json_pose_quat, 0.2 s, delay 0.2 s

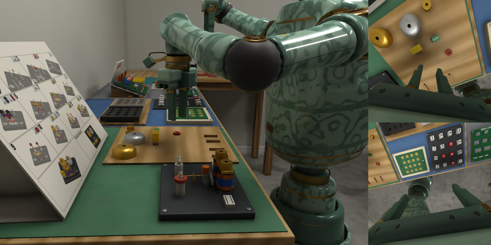R 332 -245 302, 0 0 -100, 0 -100 0, 110. L 460 140 78, 0 0 -100, -65 -76 0, 34. Base. Camera 488 893 266, -6 -96 -27, -100 6 1
{"right": {"position": [0.332, -0.245, 0.302], "rotation": [0.000, 1.000, 0.000, -0.001], "gripper": 0.110}, "left": {"position": [0.460, 0.140, 0.078], "rotation": [0.002, -0.939, 0.343, 0.000], "gripper": 0.034}, "base": [0.000, 0.000, 0.000]}

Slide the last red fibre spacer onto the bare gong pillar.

{"right": {"rotation": [0.000, 1.000, 0.000, 0.000]}, "left": {"position": [0.460, 0.077, 0.061], "rotation": [0.000, -0.939, 0.344, -0.002]}}
